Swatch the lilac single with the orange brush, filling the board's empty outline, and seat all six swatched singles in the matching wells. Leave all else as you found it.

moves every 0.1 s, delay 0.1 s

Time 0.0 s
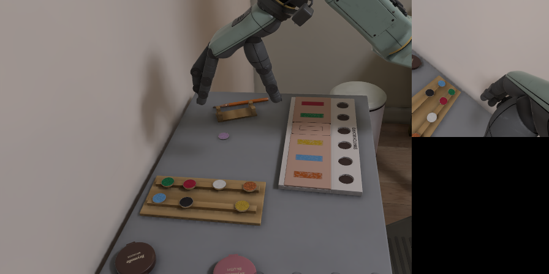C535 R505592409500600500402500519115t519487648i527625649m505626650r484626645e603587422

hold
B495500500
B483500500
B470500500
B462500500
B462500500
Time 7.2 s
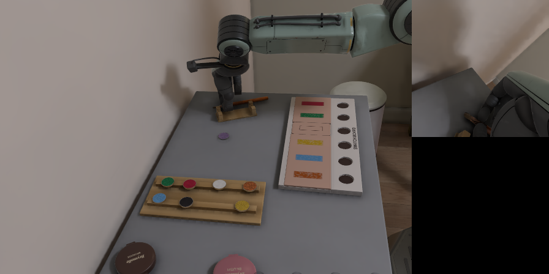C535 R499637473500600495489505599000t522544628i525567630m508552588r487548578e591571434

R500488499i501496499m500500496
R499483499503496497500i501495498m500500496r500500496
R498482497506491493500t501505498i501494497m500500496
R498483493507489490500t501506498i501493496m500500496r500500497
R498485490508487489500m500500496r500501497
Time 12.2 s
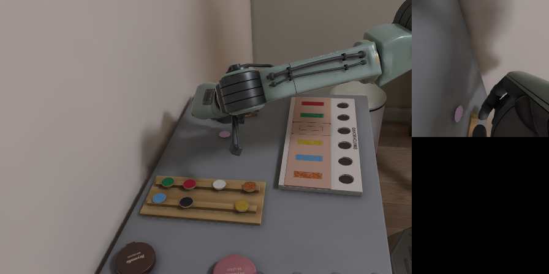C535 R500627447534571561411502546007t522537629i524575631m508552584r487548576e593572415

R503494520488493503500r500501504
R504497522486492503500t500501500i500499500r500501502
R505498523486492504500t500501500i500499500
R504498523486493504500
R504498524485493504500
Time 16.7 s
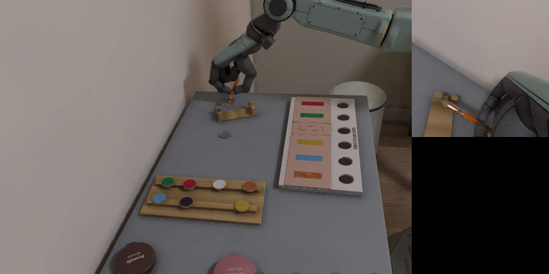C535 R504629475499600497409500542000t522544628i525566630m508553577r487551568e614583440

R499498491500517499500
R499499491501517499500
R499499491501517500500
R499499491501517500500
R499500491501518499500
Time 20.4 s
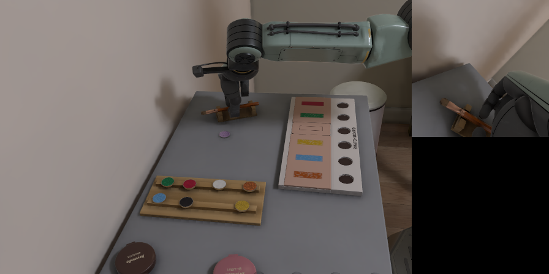C535 R502633461498600500492500600009t522536628i524576631m508552582r487549573e597575427

Rm500500506r500499505
R500496500r500500503
R500491500r500500502
R499482499500498499500
R497471498500495498500
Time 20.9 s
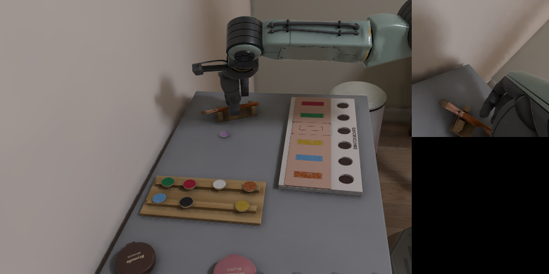C535 R502630461498600500491500600009t522537629i524576631m508552589r487548579e596575427

R497473499500494498500m500500501
R498487500
R500498500
hold
hold
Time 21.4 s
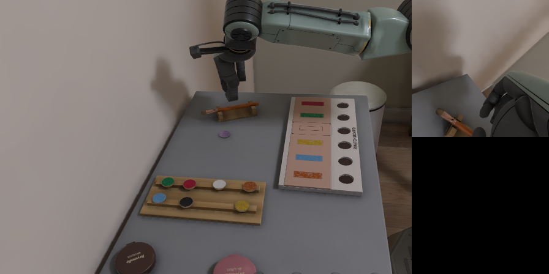C535 R501621461500600500485500599009t522537629i524576631m508552590r487548580e596575427

Rt500499502i500502503
Rt501492509i498511512m499500512
Rt501475519i500530519m498517540
Rt498459518i505541515m499543555
Rt500461509i505532506m501567544
Rt498477500i507514500m502549521
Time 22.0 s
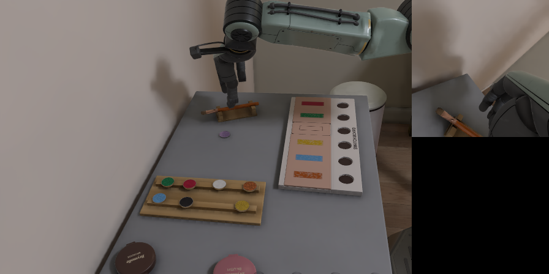C535 R501622461500600500485500599074t522504650i525615651m506579640r487548580e596575427

R500500500t498490497i504506498m501529502
Rt498496499m500514499
Ri501504499
hold
hold
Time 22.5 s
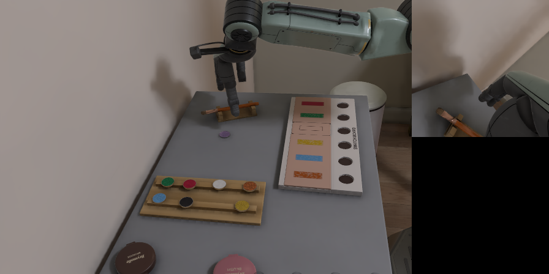C535 R501622461500600500485500599115t520487647i530622650m508625650r487548580e596575427

hold
hold
R500501500t500508501i500497500m500496500
R500502500t500511501i500493500m500492500
R500503500t500513501i500491500m500490500
R500503501t499511500i501492499m500489500
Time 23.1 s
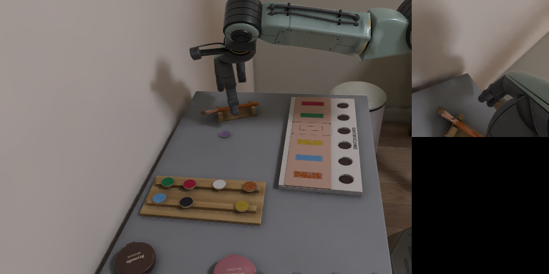C535 R501622461500600500485500599100t520498649i530616651m508618650r487548580e596575427

R501503501t499511500i501493499m500489500
R501503500t500511500i500491500m500489500
R500503500t500511500i500490500m500489500
R500502500t500511500i500489500m500489500
R500502500t500510500i500489500m500489500
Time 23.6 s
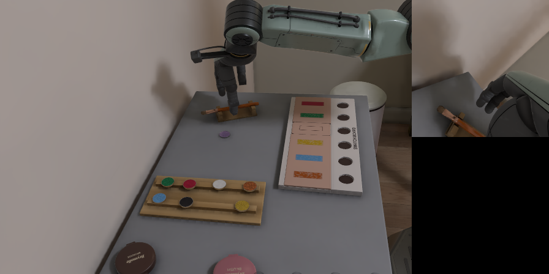C535 R502624461500600500485500599067t519515649i531601650m508601650r487548580e596575428

R500503500t500509500i500489500m500489500
R500503500t500508500i500489500m501489500
R500503500t500509500i500489500m501489500
R500503500t500509500i500489500m500489500
R500502500t500510500i500493500m500490500
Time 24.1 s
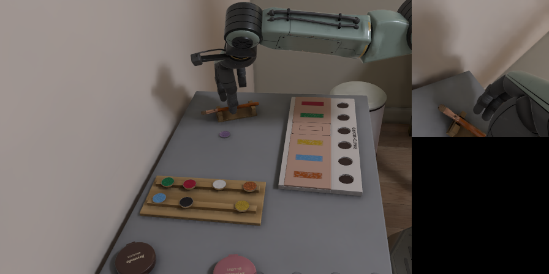C535 R502626461500600500485500599033t519530649i531582650m508582650r487548580e596575428

R500502500t500503500i500494500m500495500
R500503500t500504500i500496500m500497500
R500503500t500503499i500497499
R500502500t501512497i499494498m500494498r500500497
R500502500t500500499i500499500m499500500r499500500
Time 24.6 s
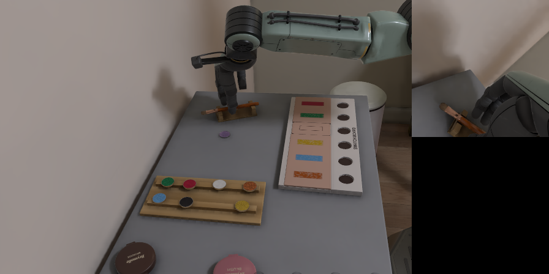C535 R501627461500600500485500599020t520537648i531576649m508576649r487548579e596575428

R500503500t500504499i500498500m500498499r500500499
R501503500t499495502i501503501m500503501r500500502
R501503500
R500503500t500497501
hold
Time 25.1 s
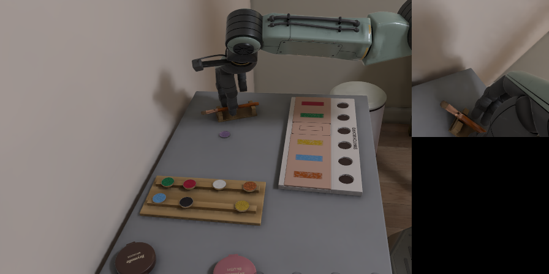C535 R502629461500600500485500599023t519535649i531577650m508577650r486548580e596575427

R499501500
hold
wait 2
Rt500504500i500497500m500497500
Rt500505500i500495500m500495500
Rt500505500
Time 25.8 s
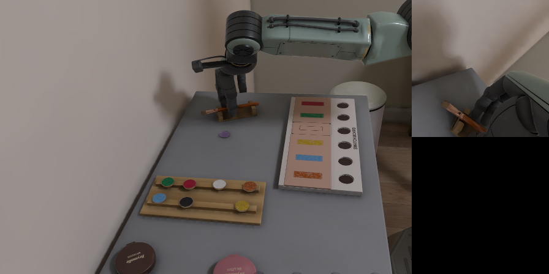C535 R501629461500600500485500599017t519538649i531575650m508575650r486548580e596575428

Rt500504500i500495500m500495500
Rt500504500i500495500m500495500
Rt500504500i500495500m500495500
Rt500504500i499495500m500495500
Rt500501500i499499500m500499500
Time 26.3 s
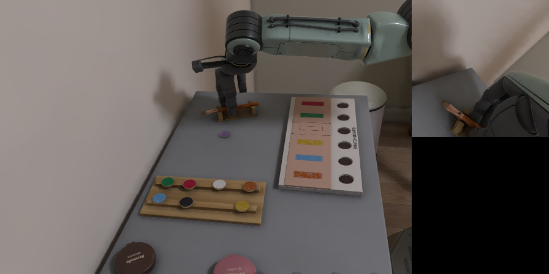C535 R501629461500600500485500599007t520543649i531568650m508568650r486548580e596575428

Rt501510497i499496498m500496498r500500498
Rt502520492i498492496m499492495r500500496
Rt503525490i498488495m499489494
Rr500500496
R501496500i498487496m499489495r500500497
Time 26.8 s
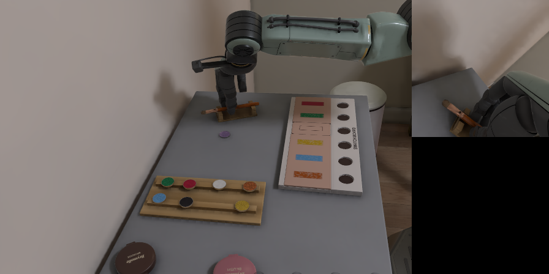C535 R501629461500600500485500599003t520545648i531568650m508568649r486548576e596575428

R501490500t502523491r500500497
R499486500502497497500r500501497
R498486499505493492500
R498487498506490489500i497488495r500501497
R498489497507489487500
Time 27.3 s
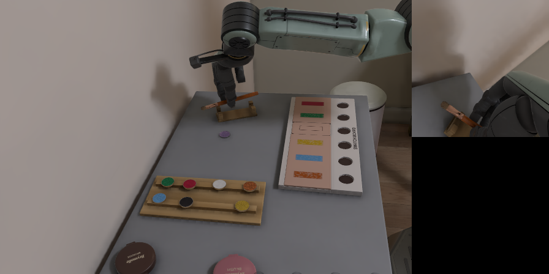C535 R502623461510599506476496597003t519545648i531567650m508568649r486549571e593573427

R498489497507489487500r500501497
R499489496507489488500
R499489494507489488500
R499490493507489488500r500502499
R499491492507489488500
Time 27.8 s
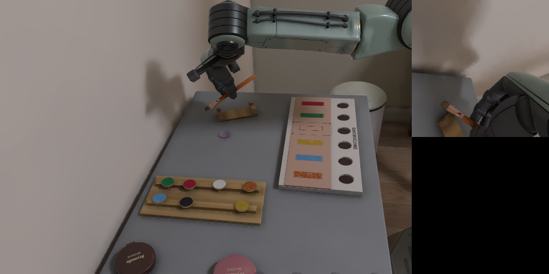C535 R502616459530593523454492589003t519545648i530567650m508568649r486551568e588569423

R500494489507489488500
R501496487507489488500
R501499487507489488500
R501501487507489488500
R502503486507489488500
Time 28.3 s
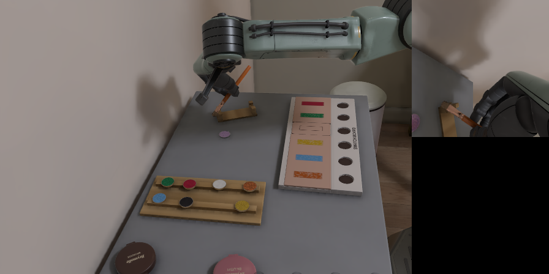C535 R502614453543579543435494576003t519545648i530567650m508568649r486552568e585566417

R502505487507490488500
R501507489506490488500
R500506492504492492500
R500503496502496497500
hold
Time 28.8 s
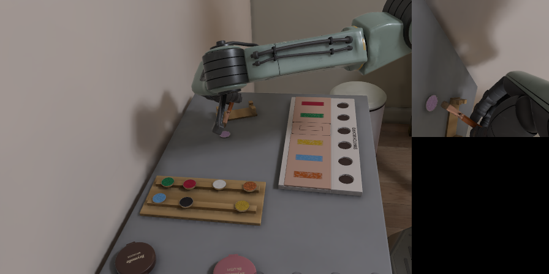C535 R503616449548566557424500565003t519545648i530567650m508568649r486552568e585565413

hold
R500507501
R500513501
R501512502
R502507503
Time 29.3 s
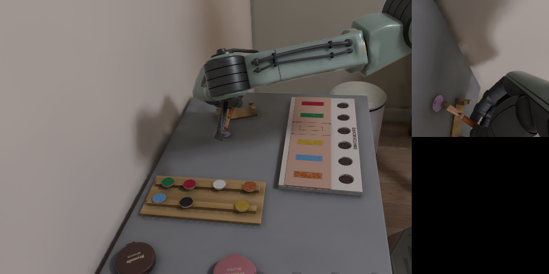C535 R503620449548567557424500565003t519545648i530567650m508568649r486552568e584565413

hold
hold
hold
hold
R499498499
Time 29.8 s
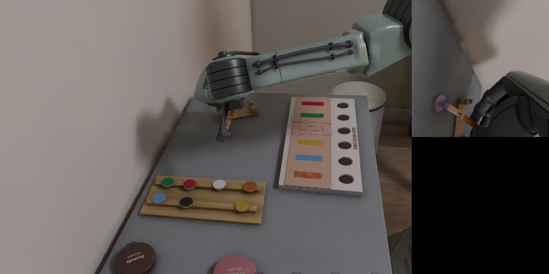C535 R504621450548567557424500565003t519545648i530567650m508568650r486552568e585565414

R498495498
R499490498
R502488499500499500500
R510490500498497501500
R517493501497494501500
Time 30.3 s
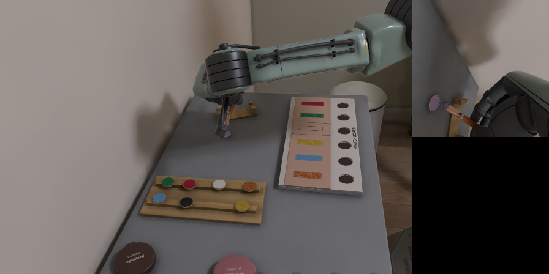C535 R506616449545569557421500562003t519545648i530567650m508568650r486552568e588569414

R520495501497494501500
R522495501496494502500
R525497501496492502500
R529499502496491502500m499488494
R531500501495491502500
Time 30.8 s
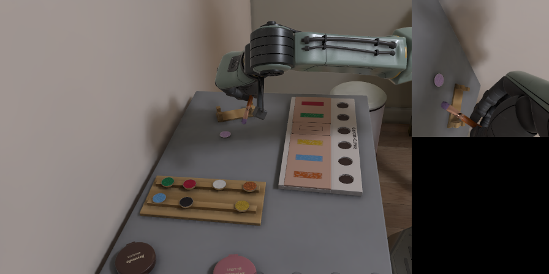C535 R517615449535574558414501550003t519545648i530567650m508568650r486552568e609582418

R534499501494490502500
R537499502494489503500
R539501502494489503500
R540504502493488503500
R533506502494490502500
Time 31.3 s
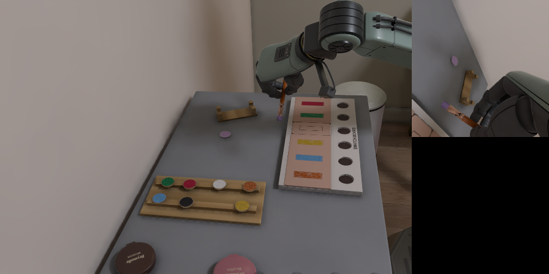C535 R539616449516583553404500528003t519545648i530567650m507568650r486552568e638591423

R522507501496494502500
R510505500498497501500
R503503500
hold
hold
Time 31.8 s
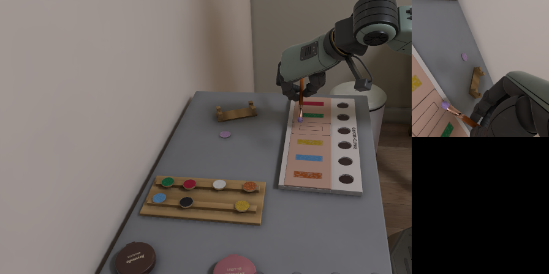C535 R543618450512585551403500524003t519545648i530567650m507568650r486552568e648592424

R499505500
R499511500
R499510501
R501506501
R507503499
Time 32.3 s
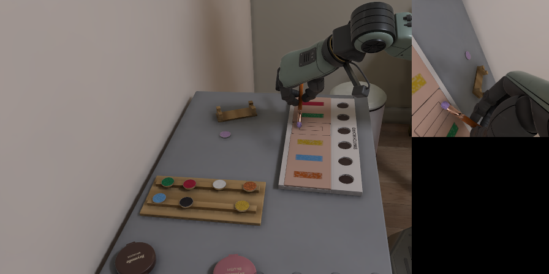C535 R543621450513585551403500524003t519545648i530567650m507568650r486552568e649592424

R514501497
R518500496
R519500496
R519501496
R518501496
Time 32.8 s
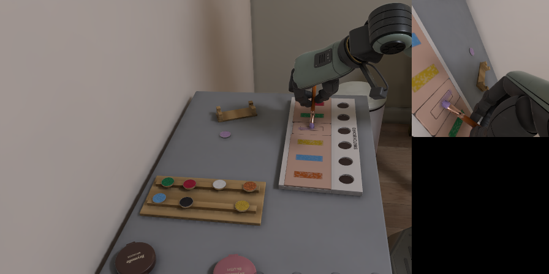C535 R552622448512585551403499524003t519545648i530567650m507568650r486552568e658592425

R511500497
R502500500
R492500502
R484500504
R481500505
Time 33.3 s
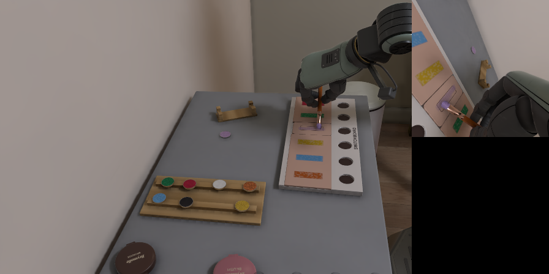C535 R551622448513585551403500524003t519545648i530567650m507568650r486552568e657592425

R481500505
R481500504
R482500504
R489500504
R499500503
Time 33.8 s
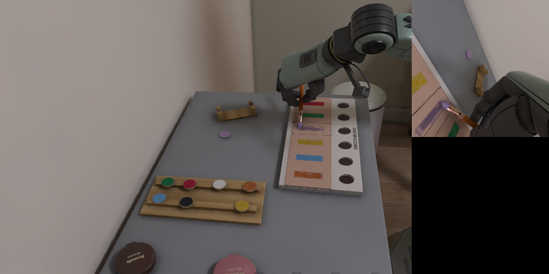C535 R542622450513585551403500524003t519545648i530567650m507568650r486552568e648592424

R509500499
R516500497
R519500496t502522491
R519500495
R519501495
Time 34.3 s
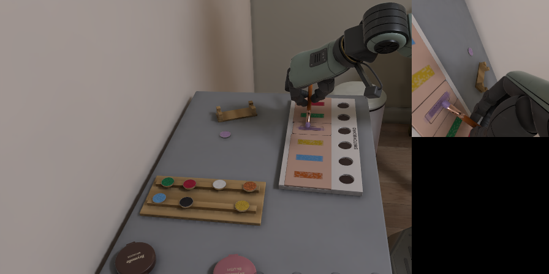C535 R550622449512585551403500524003t519545648i530567650m507568650r486552568e656592425

R518500496
R511500499
R503501502
R492500504
R484500504
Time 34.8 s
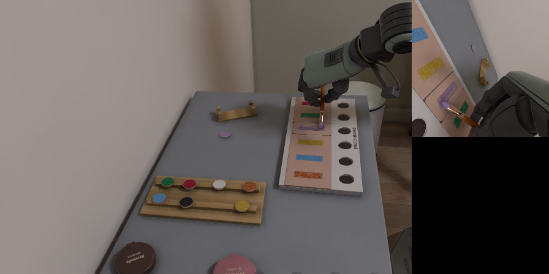C535 R553622449512585551403500524003t518545648i530567650m507568650r486552568e660592426

R481500504
R480500505
R481500505
R483499504
R489500502
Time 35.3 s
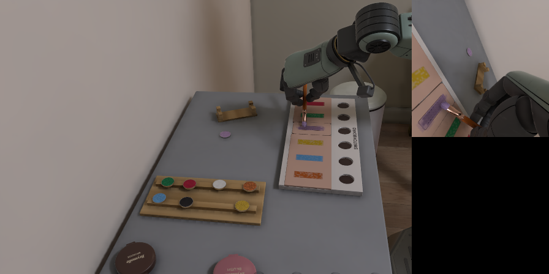C535 R543622451513585551403500524003t518545648i530567650m507568650r486552568e649592425

R498500501
R508500499
R516500497
R520500495
R520500495
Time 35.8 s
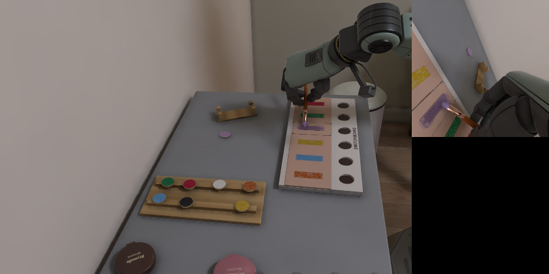C535 R549622450512585551403500524003t518545648i530567650m507568650r486552568e654592425

R519501496
R517500496
R510497496
R503493497
R500486499
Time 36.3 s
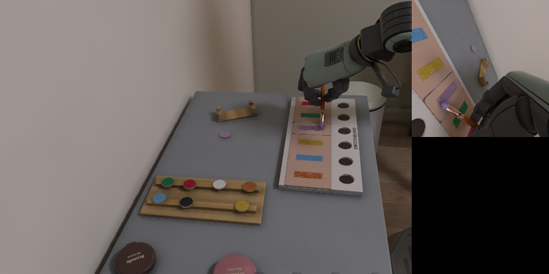C535 R555620448512585551403500524003t518545648i530567650m507568650r486552568e661592426

R499483500
R499488500
R500496500
hold
hold
R498505499
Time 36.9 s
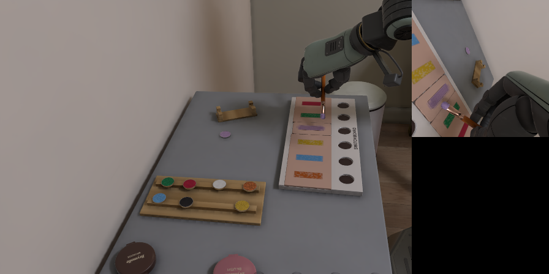C535 R555616448513585551403500524003t518545648i530567650m507568650r486552568e659592426

R496510498
R495512497
R495511498
R497509500
R500506501
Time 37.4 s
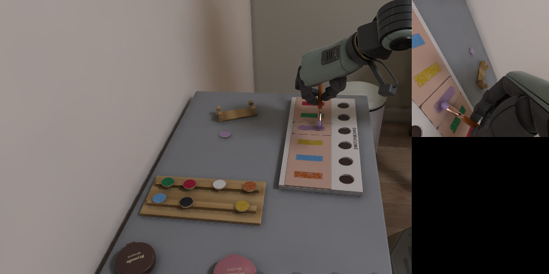C535 R553621447513585551403500524003t518545648i530567650m507568650r486552568e658592426

R503503500
R505501500
Rt503522492m500488493
hold
R497500501
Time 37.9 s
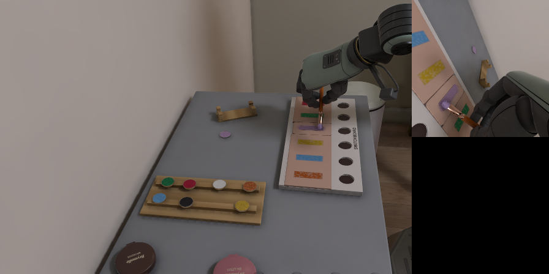C535 R554622447512585551403500524003t519545648i530567650m508567649r486552568e660592426

R495500502
R496497501
R498493499
R499487498
R500483499
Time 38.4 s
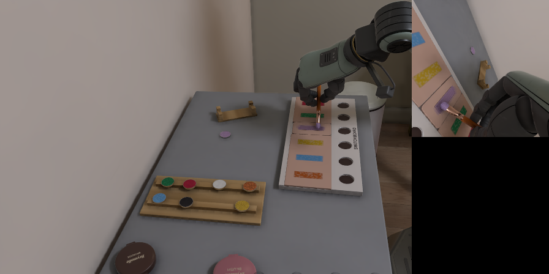C535 R552619447513585551403500524003t519544648i530567650m508567649r486552568e657592425

R500487500
hold
hold
hold
R495500503499504502500
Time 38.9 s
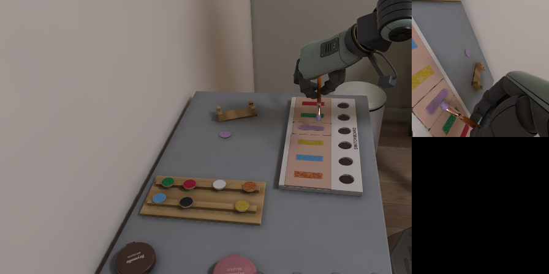C535 R552616447513585551403500524003t519544648i530567650m508567649r486552568e656592425

R489499507497508503500
R483499511495511505500
R479500514495514506500
R478499515495515507500
R479499514494515507500
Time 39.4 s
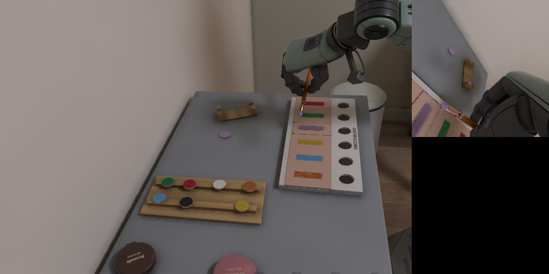C535 R543616453514590541411494545003t519544648i530567650m508567649r486552568e645592424

R480499514494515507500
R479499514494515507500
R479499514495515507500
R479499514495515507500
R479499514494514507500
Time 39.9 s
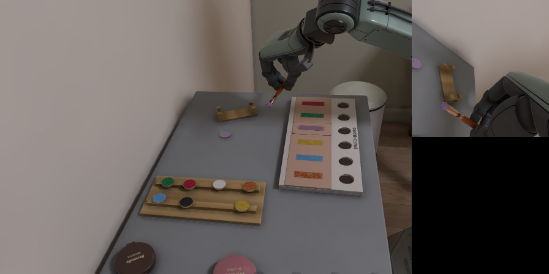C535 R530616461511596525431490572003t519544648i530567650m508567649r486552568e631590425

R479499514494515507500
R480499514495515507500
R480500514495515507500
R480501514494515508500t504523492m499488495
R480503514494515508500
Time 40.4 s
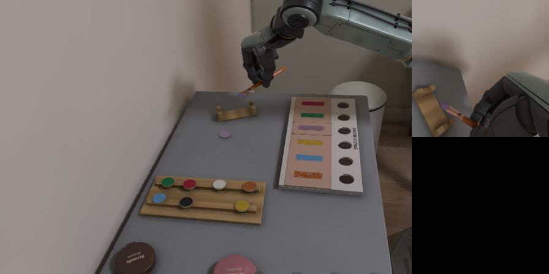C535 R520616468504599513454491588003t519544648i530567650m508567649r486552568e618586428

R481507513494514507500
R482510512495514507500
R485514511495515507500
R488517509494515507500
R491517506495513506500
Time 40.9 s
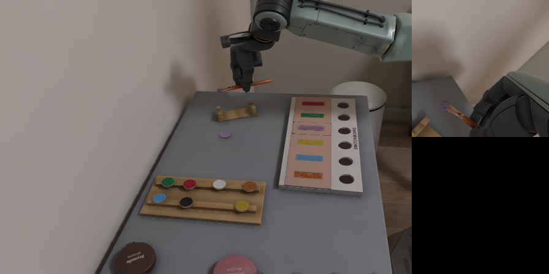C535 R510624474492600501485498599003t519544648i530567650m509567649r486552568e608582431

R494515505496510505500
R498509502498506503500
R500503500
hold
hold
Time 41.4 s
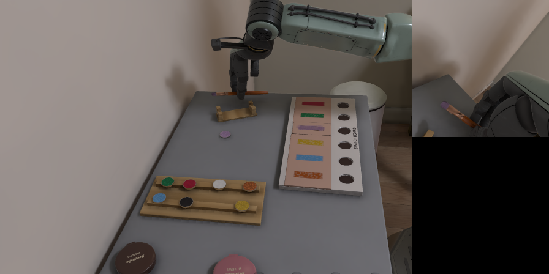C535 R509627475488599499492500600003t519544648i530567650m509567649r486552568e607581432

R500507500
R500513499500499499500
R500512499
R500507500
hold
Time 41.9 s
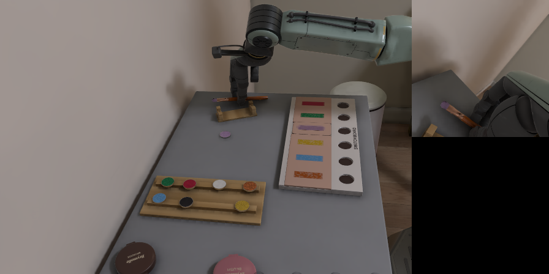C535 R509632475489599499491500600003t519544648i530567650m509567649r486552568e607581432

hold
R500500500
hold
Rt502517494i499492497m499491496
Rt501506498i500497499m499497498
Rt500499500i500501500m500501500
hold
Ri499501500m500501500
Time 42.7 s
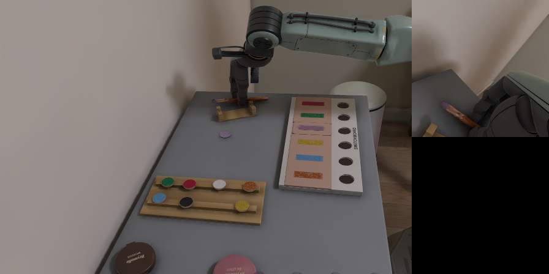C535 R509632475489599499491500600007t519543649i531568650m508568650r486552568e607581432

Rt500500499m500501500
Rt500498500i500503500m500503500
Rt500494500i500506500m500506500r500498503
Rm500506500r500497507
Rt500497500m500503500r500497508
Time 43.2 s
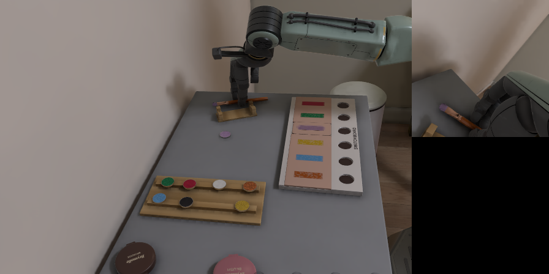C535 R509632475489599499491500600017t519538649i530574650m508574649r486550571e607581432

R500499500i501501500r500498507
R500496500r500499505
R500492500
R500484500r500500502
R500479500
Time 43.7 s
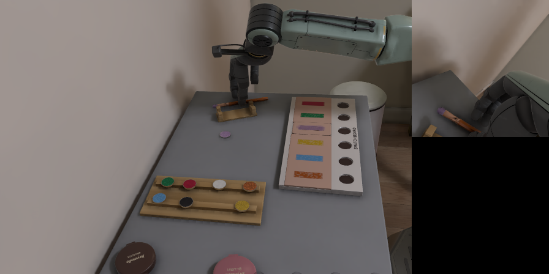C535 R509629475489599499491500600019t519537649i531575650m508575649r487548579e607581432

R500486500
hold
hold
hold
Rt500495501i499507502m499496497
Rt500480503i498524504m498483483
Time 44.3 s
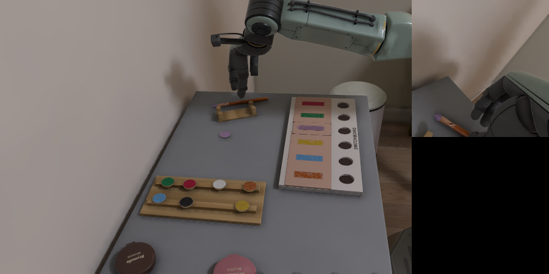C535 R509625475489599499491500600020t519536649i531576651m508574649r487548579e606581432

Rt500463502i493539501m499476461
Rt501459498i494539497m500486453
Rt501469496i492526495m501497463
Ri494512496m501501480
Rt500493498m501499491
